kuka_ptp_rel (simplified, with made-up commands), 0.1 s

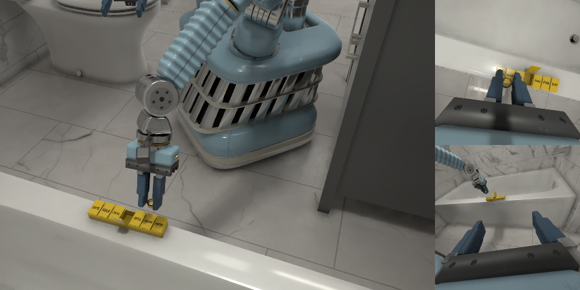R joints -7 18 -1 145 120 47 7, 435 6 244, 47 84 -27, 87 -50 -2, 94. L joints 43 36 13 84 124 -34 53, 552 600 92, 27 33 -91, 77 -64 0, 21. Torso joints 186. Camera 636 1119 712, -31 -67 -68, -91 42 0

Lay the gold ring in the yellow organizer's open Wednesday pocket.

L: PTP_REL {A1 -1.55, A2 1.64, A3 -0.20, A4 -1.22, A5 -0.72, A6 -0.30, A7 1.05}
L: GRIP(14.9)
